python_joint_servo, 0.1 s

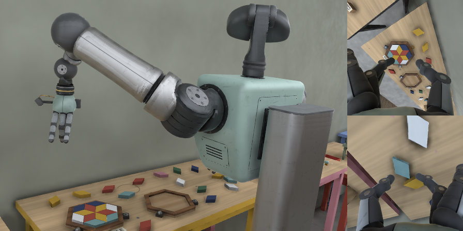R joints 94 72 -119 91 -64 1 40, 461 -509 53, 1 0 -100, 35 94 0, 47, tips 0 -33 145, 23 103 129, 0 31 147, -23 103 129. L joints 128 38 -132 88 -75 30 -80, 582 318 303, 0 0 -100, 83 -55 0, 47, tips 0 34 145, 23 -103 129, 0 -31 147, -23 -103 129. Torso joints 836. Base. Camera -505 818 646, 72 -67 -20, -67 -74 10
right.servo_j([1.638, 1.256, -2.075, 1.587, -1.121, 0.009, 0.690])
right.gripper.move(0.047)
right.move_thumb(0.000, -0.033, 0.145)
right.move_index(0.023, 0.103, 0.129)
right.move_middle(0.000, 0.031, 0.147)
right.move_ring(-0.023, 0.103, 0.129)
left.servo_j([2.238, 0.655, -2.308, 1.533, -1.302, 0.525, -1.399])
left.gripper.move(0.047)
left.move_thumb(0.000, 0.034, 0.145)
left.move_index(0.023, -0.103, 0.129)
left.move_middle(0.000, -0.031, 0.147)
left.move_ring(-0.023, -0.103, 0.129)
torso.move(0.836)
base.move(0.000, 0.000, 0.000)

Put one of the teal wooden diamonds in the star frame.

right.servo_j([1.610, 1.260, -2.082, 1.580, -1.089, 0.004, 0.666])
right.gripper.move(0.043)
right.move_thumb(0.000, -0.031, 0.144)
right.move_middle(0.000, 0.028, 0.146)
left.servo_j([2.239, 0.655, -2.308, 1.535, -1.302, 0.525, -1.398])
left.move_thumb(0.000, 0.033, 0.145)
